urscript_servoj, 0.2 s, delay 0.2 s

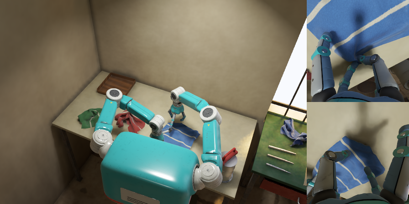R joints 107 14 -98 55 -66 76 -26, 534 15 85, 0 -2 -100, -11 -99 2, 48, tips 0 -31 123, 96 0 108, 0 31 123, -95 0 110. L joints 88 37 -84 124 -97 80 13, 319 72 35, 0 -1 -100, -2 -100 1, 0, tips 0 7 121, 76 0 122, 0 -4 119, -75 0 122. Torso joints 334. Base. Camera -667 -269 1460, 66 24 -71, 35 -94 0
servoj([1.8680, 0.2436, -1.7191, 0.9612, -1.1465, 1.3286, -0.4518]) # right
rq_move(158) # right
set_thumb([0.000, -0.031, 0.123]) # right
set_index([0.096, 0.000, 0.108]) # right
set_middle([0.000, 0.031, 0.123]) # right
set_ring([-0.095, 0.000, 0.110]) # right
servoj([1.5366, 0.6501, -1.4578, 2.1560, -1.6860, 1.3922, 0.2352]) # left
rq_move(255) # left
set_thumb([0.000, 0.007, 0.121]) # left
set_index([0.076, 0.000, 0.122]) # left
set_middle([0.000, -0.004, 0.119]) # left
set_ring([-0.075, 0.000, 0.122]) # left
set_torso([0.334])
set_base([0.000, 0.000, 0.0000])

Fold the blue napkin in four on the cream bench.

servoj([1.8148, 0.2031, -1.7074, 0.9088, -1.1928, 1.3091, -0.7233]) # right
rq_move(157) # right
set_ring([-0.097, 0.000, 0.108]) # right
set_thumb([0.000, -0.009, 0.109]) # left
set_middle([0.000, 0.017, 0.102]) # left
set_ring([-0.076, 0.000, 0.122]) # left
set_base([0.000, 0.000, 0.0002])
